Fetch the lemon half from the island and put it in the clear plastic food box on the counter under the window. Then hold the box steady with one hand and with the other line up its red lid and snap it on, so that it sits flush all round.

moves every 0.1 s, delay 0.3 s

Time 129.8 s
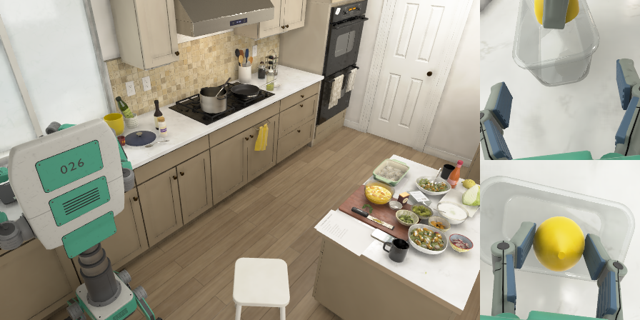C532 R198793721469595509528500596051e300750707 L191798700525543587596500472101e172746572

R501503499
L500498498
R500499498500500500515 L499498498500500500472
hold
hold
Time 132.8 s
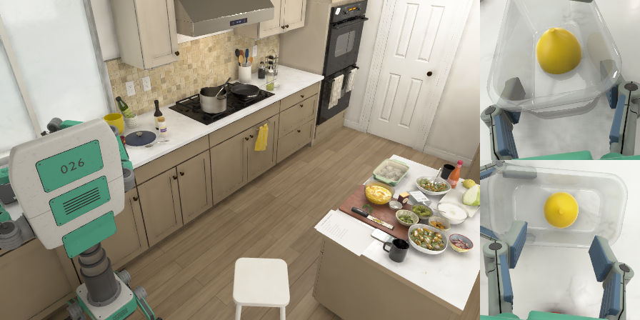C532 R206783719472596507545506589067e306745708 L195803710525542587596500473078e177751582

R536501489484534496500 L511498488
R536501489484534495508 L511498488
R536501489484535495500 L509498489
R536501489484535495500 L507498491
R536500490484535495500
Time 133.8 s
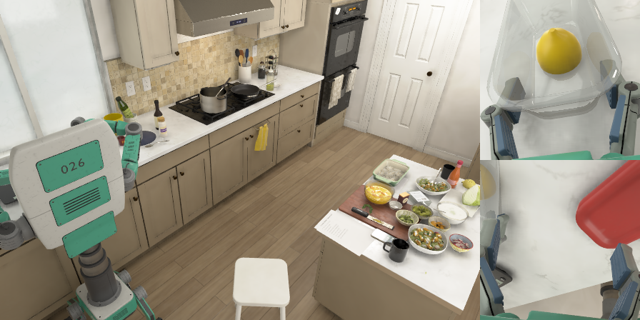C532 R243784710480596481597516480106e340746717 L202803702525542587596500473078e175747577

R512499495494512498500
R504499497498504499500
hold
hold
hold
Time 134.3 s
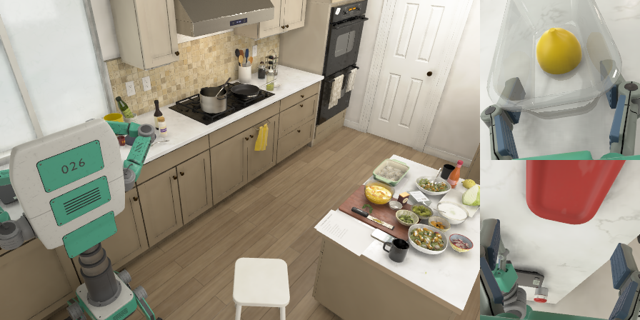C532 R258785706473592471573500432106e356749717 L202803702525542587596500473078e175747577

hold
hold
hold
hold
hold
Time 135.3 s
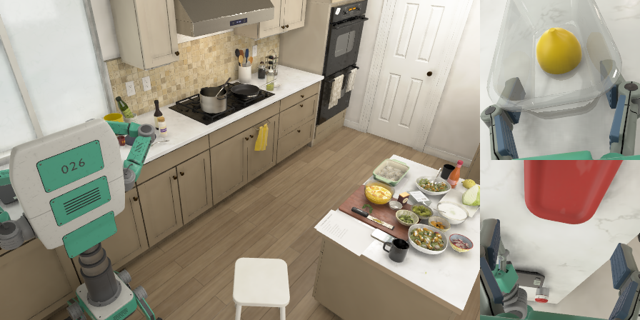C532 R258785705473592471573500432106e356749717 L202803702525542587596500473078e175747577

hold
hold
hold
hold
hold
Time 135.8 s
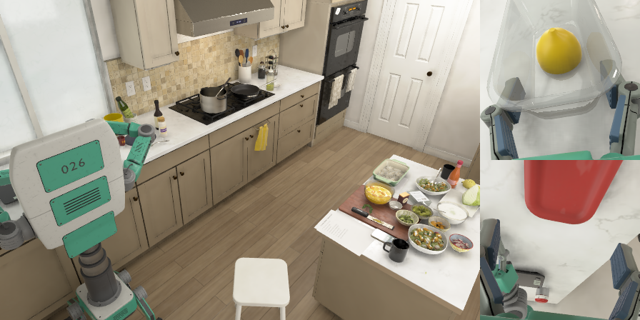C532 R258785705473592471573500432106e356749717 L202803702525542587596500473078e175747577

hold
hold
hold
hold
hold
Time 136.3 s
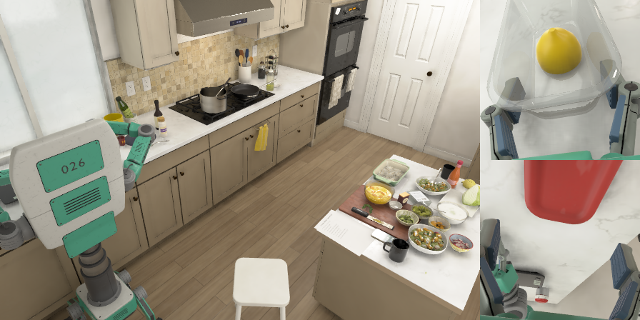C532 R258785705473592471573500432106e356749717 L202803702525542587596500473078e175747577

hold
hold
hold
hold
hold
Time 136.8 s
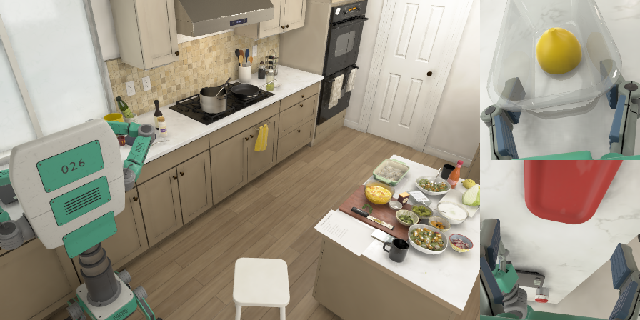C532 R258785705473592471573500432106e356749717 L202803702525542587596500473078e175747577

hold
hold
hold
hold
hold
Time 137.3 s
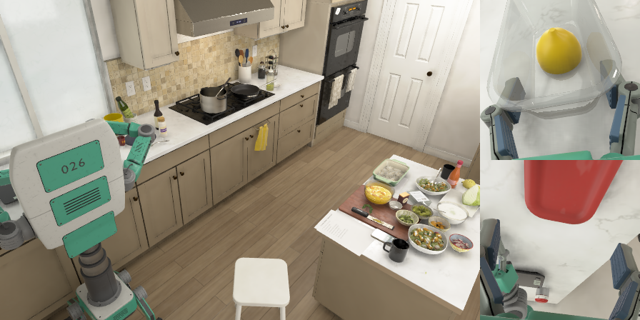C532 R258785705473592471573500432106e356749717 L202803702525542587596500473078e175747577

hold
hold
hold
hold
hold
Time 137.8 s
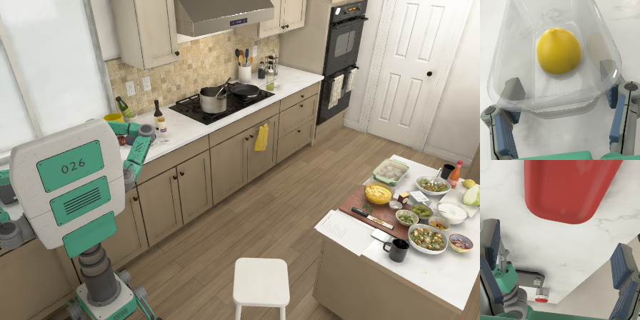C532 R258785705473592471573500432106e356749717 L202803702525542587596500473078e175747577

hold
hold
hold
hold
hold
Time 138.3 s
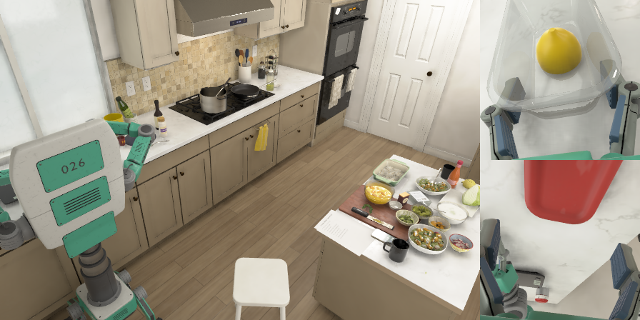C532 R258785705473592471573500432106e356749717 L202803702525542587596500473078e175747577

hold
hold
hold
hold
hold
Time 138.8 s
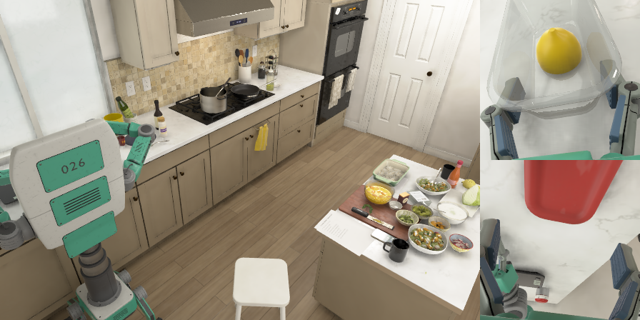C532 R258785705473592471573500432106e356749717 L202803702525542587596500473078e175747577

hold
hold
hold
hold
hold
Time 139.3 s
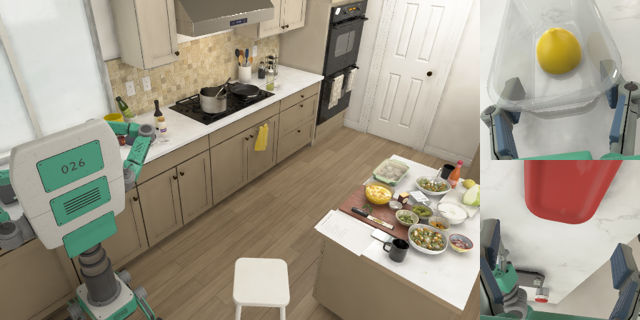C532 R258785705473592471573500432106e356749717 L202803702525542587596500473078e175747577

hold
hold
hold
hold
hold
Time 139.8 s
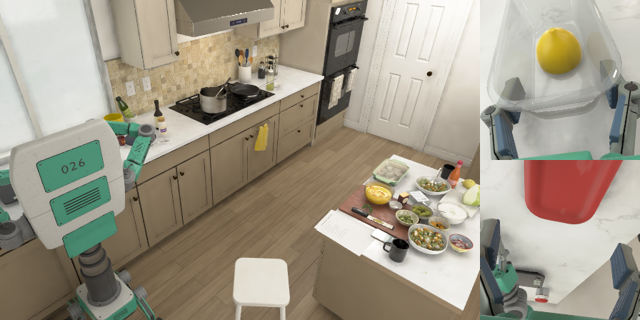C532 R258785705473592471573500432106e356749717 L202803702525542587596500473078e175747577

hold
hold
R501501500500500500505
R506515506
R511531512
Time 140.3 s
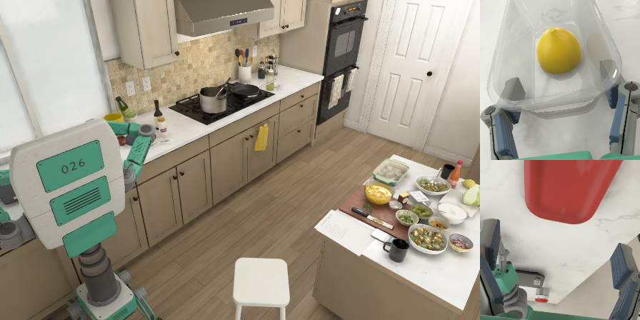C532 R258785705473592471573500432106e356749717 L202803702525542587596500473078e175747577

R513536513
R511532510
R508525507
R505520504501500500480
R503511501e503508501
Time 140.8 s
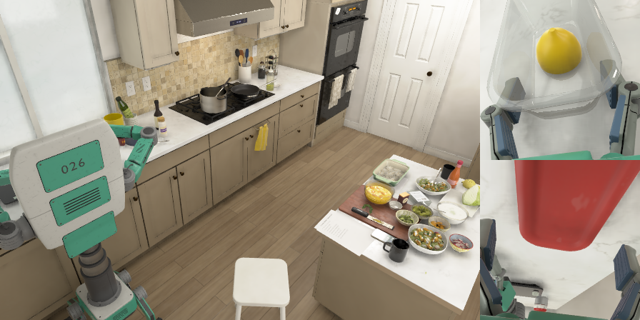C532 R261794709474592471573499432111e361754718 L202803702525542587596500473078e175747577

R501503500e500505501
Re498503501
R500498498500500500500
hold
hold
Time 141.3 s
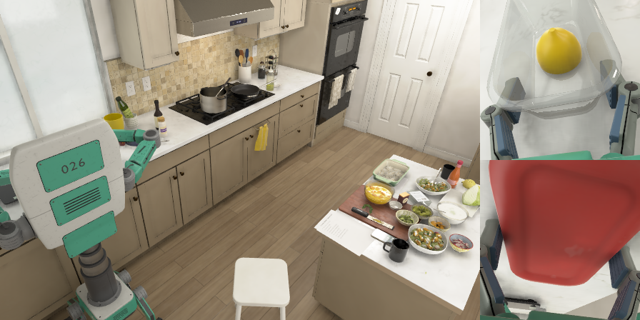C532 R265805713473592471573500432099e363758718 L202803702525542587596500473078e175747577

R500498499500500500490
R500496499
R500487498
R499475498
R497464498
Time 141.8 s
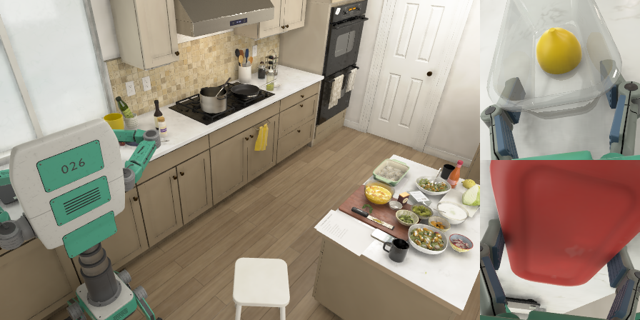C532 R265805713473592471573500432098e363759718 L202803702525542587596500473078e175747577

R491459498501499500500
R476467497502491500500
R461479496504483500500
R452490494505480500500
R451494493505481500500
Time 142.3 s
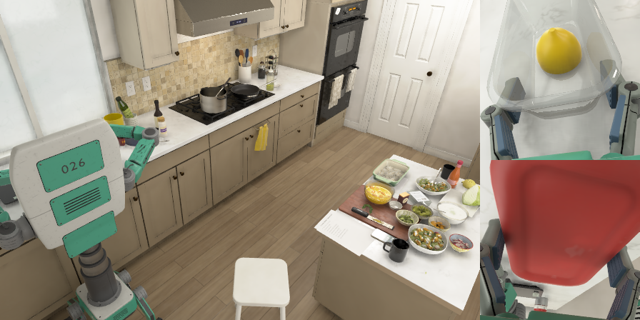C532 R264794712473592471573500432098e361754717 L202803702525542587596500473078e175747577

R452496494505481500500
R452496495504482501500
R456497496503488501500
R462498498502494501500
R466499499
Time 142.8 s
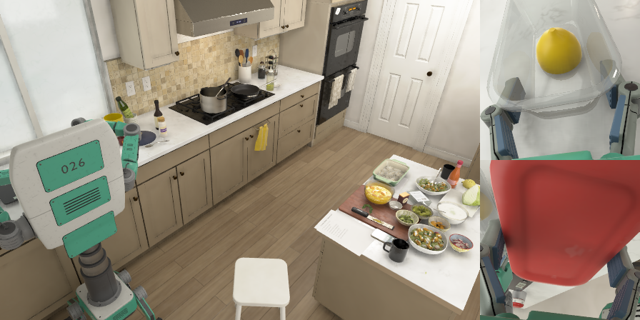C532 R239786710484594471592504461098e331747717 L202803702525542587596500473078e175747577

R467500500
R468500500
R468500500
R473500499
R480500499
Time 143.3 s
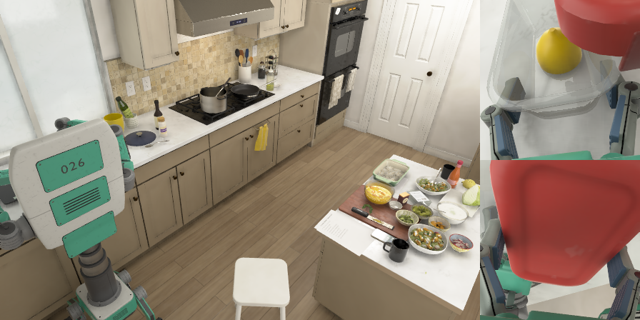C532 R218786710487595471596505473098e308746710 L202803702525542587596500473078e175747577

R490499499
R497498499
hold
hold
hold
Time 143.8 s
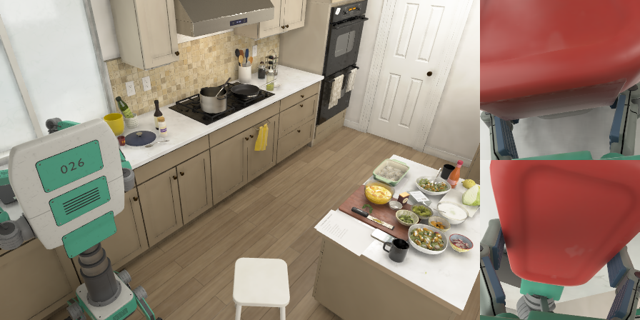C532 R205787710487595471596505473098e294748702 L202803702525542587596500473078e175747577

hold
hold
hold
hold
hold
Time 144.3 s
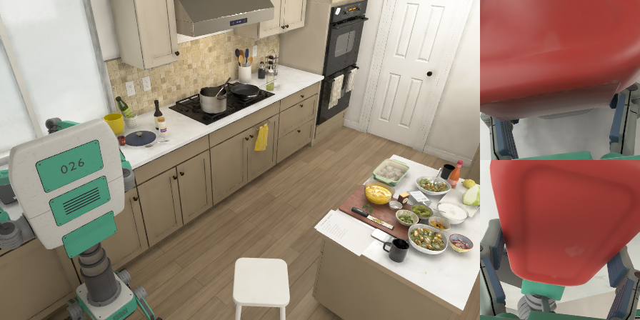C532 R205787710487595471596505473098e294748702 L202803702525542587596500473078e175747577

hold
hold
R501499498
hold
hold
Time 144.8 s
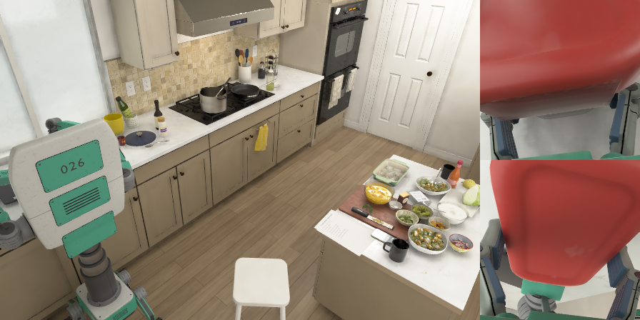C532 R205787711487595471596505473098e294748702 L202803702525542587596500473078e175747577

hold
hold
hold
hold
hold
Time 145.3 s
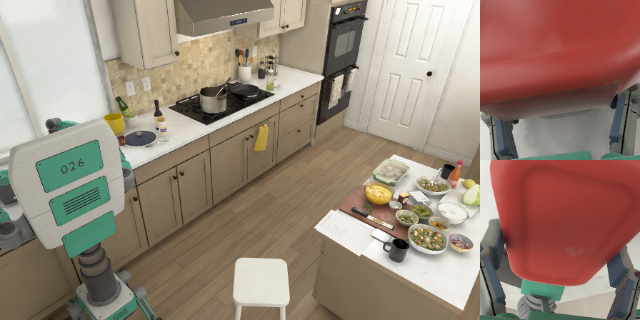C532 R205787710487595471596505473098e294748702 L202803702525542587596500473078e175747577

hold
hold
hold
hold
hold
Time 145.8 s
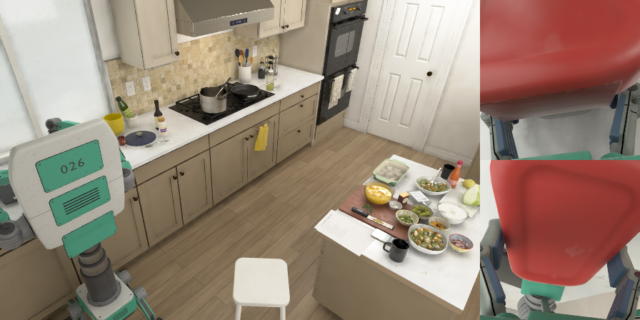C532 R205787710487595471596505473098e294748702 L202803702525542587596500473078e175747577

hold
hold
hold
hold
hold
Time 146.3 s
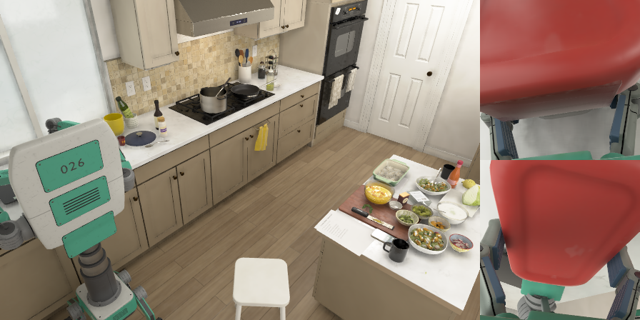C532 R205787710487595471596505473098e294748702 L202803702525542587596500473078e175747577

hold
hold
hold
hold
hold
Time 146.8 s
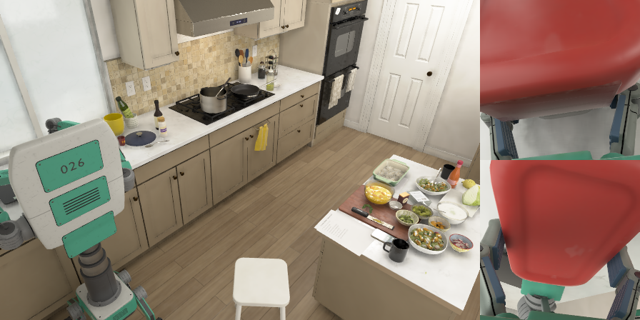C532 R205787710487595471596505473098e294748702 L202803702525542587596500473078e175747577

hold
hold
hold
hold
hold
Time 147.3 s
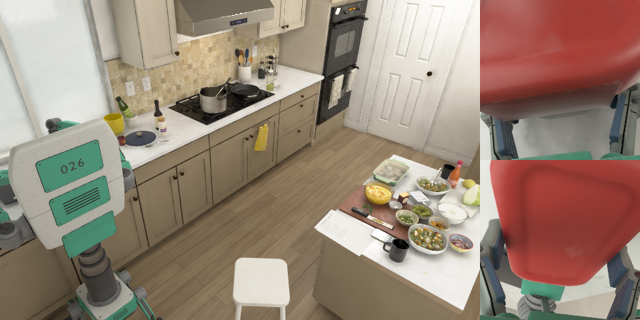C532 R205787710487595471596505473098e294748702 L202803702525542587596500473078e175747577

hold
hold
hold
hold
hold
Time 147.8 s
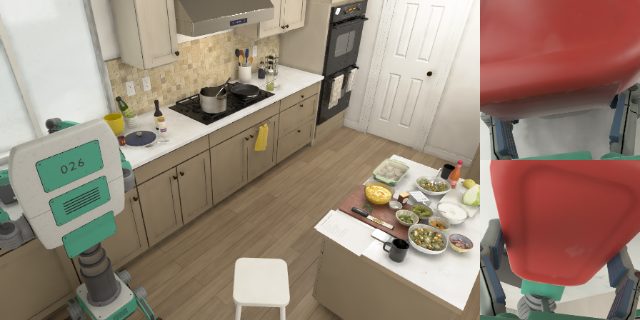C532 R205787710487595471596505473098e294748702 L202803702525542587596500473078e175747577

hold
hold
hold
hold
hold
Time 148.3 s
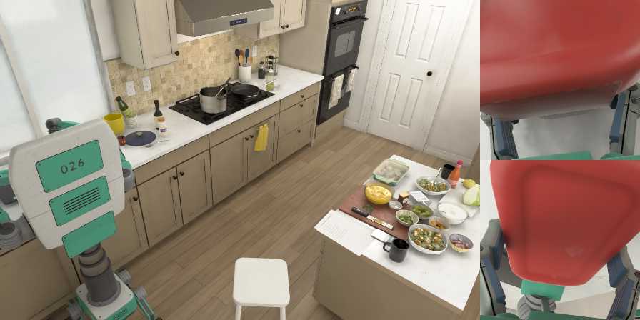C532 R205787710487595471596505473098e294748702 L202803702525542587596500473078e175747577

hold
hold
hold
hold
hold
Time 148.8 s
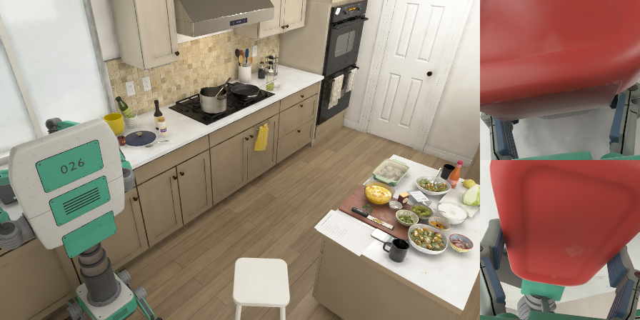C532 R205787710487595471596505473098e294748702 L202803702525542587596500473078e175747577

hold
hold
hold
R501503499
R501509499
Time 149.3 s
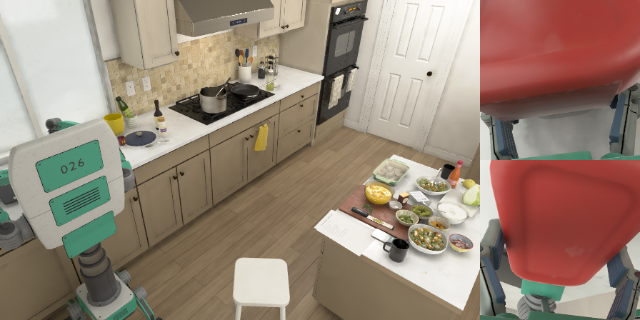C532 R205787710487595471596505473098e294748702 L202803702525542587596500473078e175747577

R501512499
R500511498
R500506500
R499501502501500500500
R498501504
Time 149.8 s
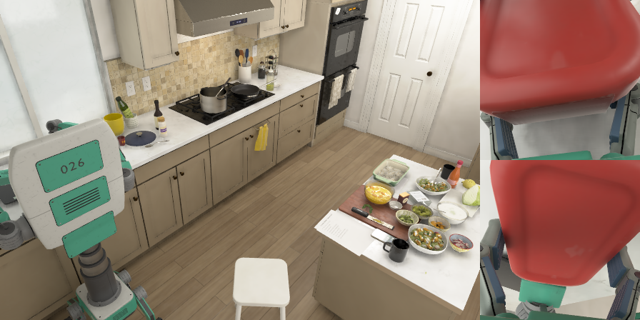C532 R205790711487595471596505473098e294749703 L202803702525542587596500473078e175747577

R498501503
R499502501498500499500
R500501500498500498500
R501502499498500498500
R501502498498500498500
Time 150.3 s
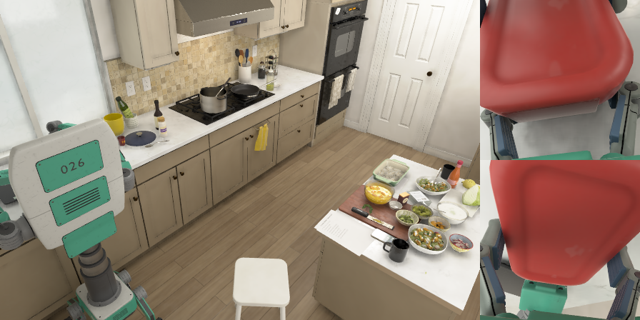C532 R204792712487595472596505473098e293751703 L202803702525542587596500473078e175747577

R501502498
R501502497500500499500
hold
R501502497
hold
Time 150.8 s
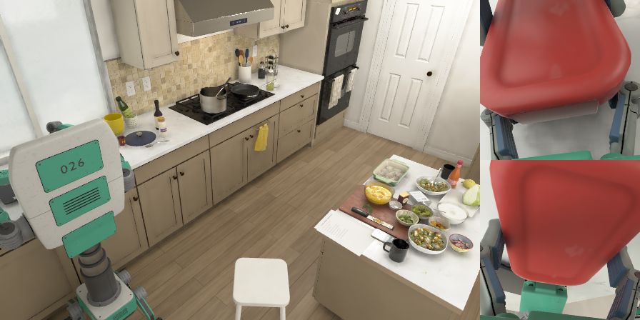C532 R204794712490594467596501473098e290752701 L202803702524542587596500473078e175747577

hold
hold
hold
hold
hold
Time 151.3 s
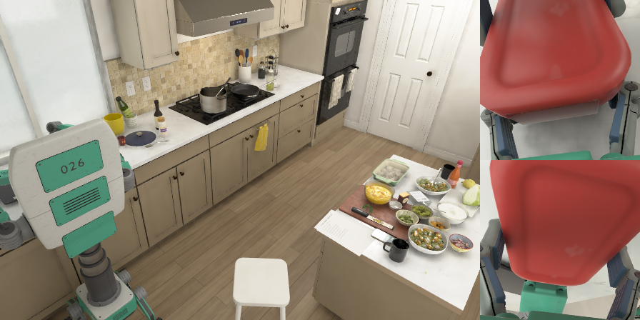C532 R204794712490594467596501473098e290752701 L202803702525542587596500473078e175747577

hold
hold
hold
hold
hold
